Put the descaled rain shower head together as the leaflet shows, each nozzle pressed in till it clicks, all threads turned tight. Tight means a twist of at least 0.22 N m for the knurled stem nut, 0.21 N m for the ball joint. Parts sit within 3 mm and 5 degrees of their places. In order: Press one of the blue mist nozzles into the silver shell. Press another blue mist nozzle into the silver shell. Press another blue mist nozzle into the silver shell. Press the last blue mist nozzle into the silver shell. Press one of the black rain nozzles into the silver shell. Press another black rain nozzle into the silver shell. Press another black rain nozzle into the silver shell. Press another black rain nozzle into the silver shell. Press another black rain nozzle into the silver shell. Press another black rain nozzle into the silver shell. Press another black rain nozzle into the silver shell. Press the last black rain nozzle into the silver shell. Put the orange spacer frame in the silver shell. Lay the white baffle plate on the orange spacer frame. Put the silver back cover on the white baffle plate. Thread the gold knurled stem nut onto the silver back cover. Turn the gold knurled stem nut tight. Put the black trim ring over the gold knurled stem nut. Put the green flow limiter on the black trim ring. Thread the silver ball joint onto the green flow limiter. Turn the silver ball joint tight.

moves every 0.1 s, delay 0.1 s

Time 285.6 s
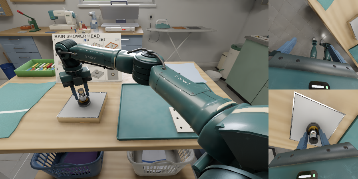C536 R442594359501600501581499559038e509544329 L386553282500600500583500556110e378517209 E465536

R500500500500485500500
hold
R500500499500500500500
hold
hold
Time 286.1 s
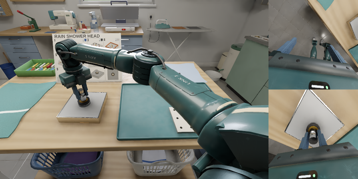C536 R442594359501600501566498575028e510544329 L386553282500600500583500556110e378517209 E465536

R500500499500524500500
R500500499500548500500
R500500499500559500500
R500500499500560500500
R500500499500561500500
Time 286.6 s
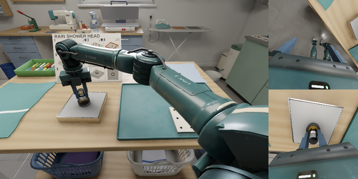C536 R442594359501600501598499522028e510544330 L386553282500600500583500556110e378517209 E465536

R500500499500561499500
R500500499500560499500
R500500499500560499500
R500500499500560499500
R500500499500561499500
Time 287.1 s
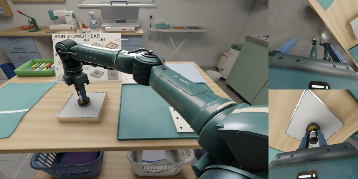C536 R442594359501600501565501424028e510544330 L386553282500600500583500556110e378517209 E465536

R500500499500560500500
R500500499500559500500
R500500499500560500500
R500500499500561500500
R500500499500560499500e499505499 Le500501500
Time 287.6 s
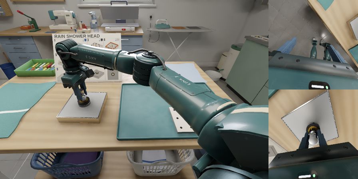C536 R442594359500600501464502407028e510545330 L386553282500600500583500556110e378517209 E465536

R500500499500560499500
R500500499500560500500
R500500499500559500500
R500500499500560499500
R500500499500560499500
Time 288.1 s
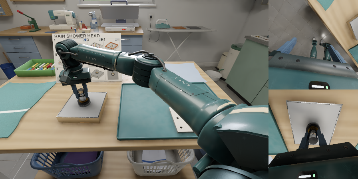C536 R442594359500600502401501487028e510546329 L386553282500600500583500556110e378517209 E465536

R500500499500560499500
R500500499500560499500
R500500499499560499500
R500500499499560500500
R500500499500560500500
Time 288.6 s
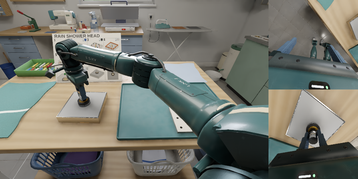C536 R442594359501600502441499581028e509547329 L386553282500600500583500556110e378517210 E465536

R500500499500556499510
R500500499499536500500
R500500500500515500500
hold
R500500501500496500500
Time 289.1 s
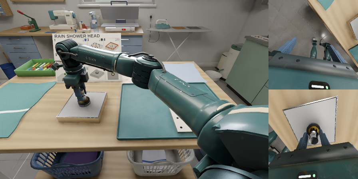C536 R442594359501600501502499600038e509548329 L386553282500600500583500556110e378517210 E465536

R500500500500476500500
R500500500500454500500
R500500500500442500500
R500499500500440500500
R500499500500440501500
